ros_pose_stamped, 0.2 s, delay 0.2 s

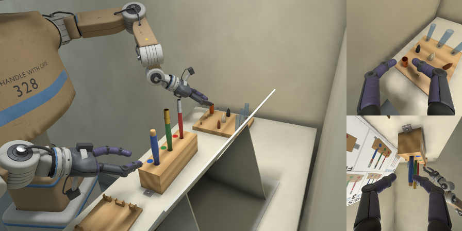R 401 -180 137, 68 61 -41, -67 74 0, 36, tips 0 -26 146, 0 26 147. L 578 277 74, 78 26 -57, 31 -95 0, 34, tips 0 26 146, 0 -25 146. Base. Camera 588 -657 509, -14 87 -47, 99 12 -7
right_pose: {position: {x: 0.4012, y: -0.1800, z: 0.1370}, orientation: {x: -0.299, y: 0.784, z: 0.196, w: 0.508}}
right_gripper: {position: 0.0356}
right_thumb: {thumb_x: 0.0000, thumb_y: -0.0261, thumb_z: 0.1463}
right_index: {index_x: 0.0000, index_y: 0.0260, index_z: 0.1466}
left_pose: {position: {x: 0.5783, y: 0.2771, z: 0.0739}, orientation: {x: -0.875, y: -0.140, z: -0.457, w: 0.074}}
left_gripper: {position: 0.0341}
left_thumb: {thumb_x: 0.0000, thumb_y: 0.0256, thumb_z: 0.1459}
left_index: {index_x: 0.0000, index_y: -0.0251, index_z: 0.1463}
base: {forward: 0.0000, left: 0.0000, turn_left: 0.000}

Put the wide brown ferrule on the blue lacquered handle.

right_pose: {position: {x: 0.4011, y: -0.1799, z: 0.1370}, orientation: {x: -0.299, y: 0.784, z: 0.196, w: 0.508}}
right_thumb: {thumb_x: 0.0000, thumb_y: -0.0261, thumb_z: 0.1464}
right_index: {index_x: 0.0000, index_y: 0.0262, index_z: 0.1466}
left_pose: {position: {x: 0.5899, y: 0.2789, z: 0.0560}, orientation: {x: -0.875, y: -0.140, z: -0.457, w: 0.074}}
left_gripper: {position: 0.0246}
left_thumb: {thumb_x: 0.0000, thumb_y: 0.0206, thumb_z: 0.1459}
left_index: {index_x: 0.0000, index_y: -0.0211, index_z: 0.1463}
